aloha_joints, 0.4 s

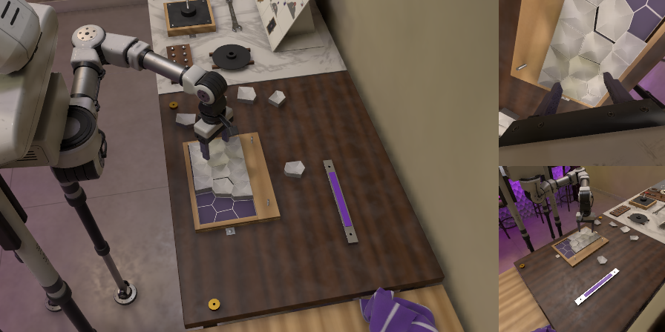R joints -95 96 87 131 84 88 7, 556 177 74, 0 -1 -100, -67 -74 1, 75. Torso joints 637. Base. Camera 574 -752 1154, 5 62 -78, 100 -8 0
[-1.664, 1.668, 1.525, 2.283, 1.461, 1.533, 0.115, 0.69, 0.637, 0.000, 0.000, 0.000]

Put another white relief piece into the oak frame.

[-1.653, 1.685, 1.571, 1.970, 1.461, 1.521, -0.410, 0.69, 0.638, 0.000, 0.000, 0.000]
